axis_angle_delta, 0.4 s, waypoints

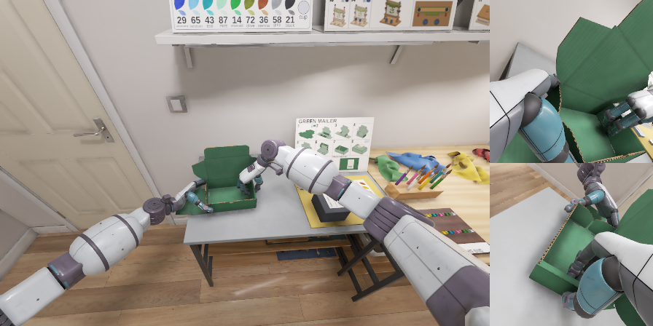R 696 -81 839, 1 -11 -99, -5 99 -11, 19, tips 22 39 152, 30 77 154, 6 79 153. L 679 106 843, -3 -94 -34, -100 2 3, 119, tips 20 24 145, 29 -144 143, 6 -140 150. Base. Camera 148 -6 1524, 74 -6 -67, -8 -100 0

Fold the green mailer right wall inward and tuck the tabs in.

right position: -0.1 0.0 -0.1; rotation: 0.68 0.29 0.67 0.1; gripper: 0.0; thumb: 0.1 1.6 -0.4; index: -0.1 -1.0 -0.2; middle: 0.0 -0.4 0.0
left position: 0.0 -0.1 0.0; rotation: 0.16 -0.98 -0.14 0.3; thumb: -0.1 -1.5 0.5; index: 0.0 0.6 0.3; middle: 0.0 0.8 0.2
base: 0.0 0.0 0.0
